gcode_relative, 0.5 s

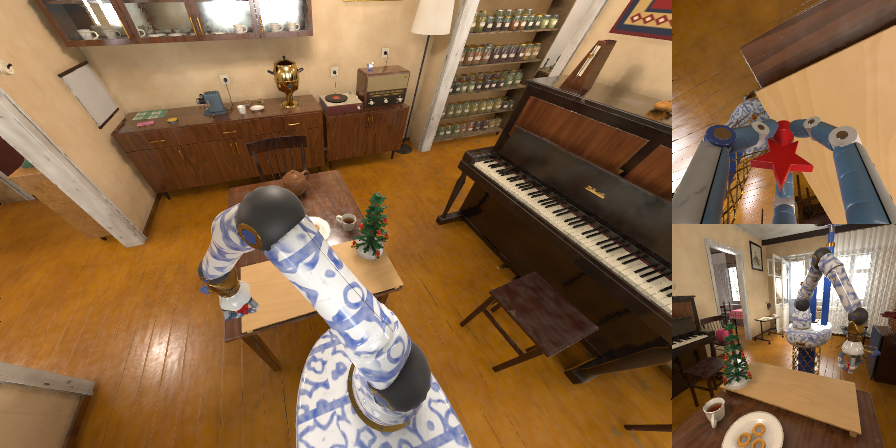R 389 317 121, 0 0 -100, 56 -83 0, 14, tips 0 -15 145, 12 8 144, -13 8 144. Base. Head -18 47. Camera 16 127 850, 65 -21 -73, -31 -95 0

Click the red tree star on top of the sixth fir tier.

G91 G1 X9.3 Y-29.5 Z16.0 A0.1 B0.3 C-2.4 S16.3
M100 (index) 0.2 -1.2 1.0
M100 (middle) -1.0 -1.0 0.0
